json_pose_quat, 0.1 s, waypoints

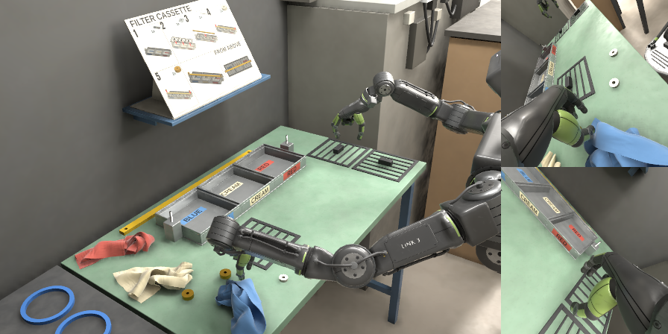R 561 -304 144, 0 0 -100, 99 16 0, 60, tips 15 9 124, 24 84 125, 6 84 125, -10 40 66, -21 39 60. L 567 392 47, 11 1 -99, -11 99 0, 14, tips 16 -27 124, 16 -68 125, 6 -43 73, -10 -40 65, -21 -39 58. Base. Camera -14 1237 915, 48 -74 -48, -85 -52 -5
{"right": {"position": [0.561, -0.304, 0.144], "rotation": [0.000, 0.647, 0.763, 0.003], "gripper": 0.060, "thumb": [0.015, 0.009, 0.124], "index": [0.024, 0.084, 0.125], "middle": [0.006, 0.084, 0.125], "ring": [-0.010, 0.040, 0.066], "little": [-0.021, 0.039, 0.060]}, "left": {"position": [0.567, 0.392, 0.047], "rotation": [0.055, -0.057, 0.997, 0.003], "gripper": 0.014, "thumb": [0.016, -0.027, 0.124], "index": [0.016, -0.068, 0.125], "middle": [0.006, -0.043, 0.073], "ring": [-0.010, -0.040, 0.065], "little": [-0.021, -0.039, 0.058]}, "base": [0.000, 0.000, 0.000]}

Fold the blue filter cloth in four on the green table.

{"right": {"position": [0.561, -0.304, 0.145], "rotation": [0.000, 0.650, 0.760, 0.003], "ring": [-0.010, 0.040, 0.065], "little": [-0.022, 0.039, 0.060]}, "left": {"position": [0.568, 0.392, 0.043], "rotation": [0.072, -0.028, 0.997, 0.003], "gripper": 0.012, "thumb": [0.016, -0.030, 0.123], "index": [0.015, -0.065, 0.124], "middle": [0.006, -0.043, 0.072], "ring": [-0.010, -0.040, 0.064]}}
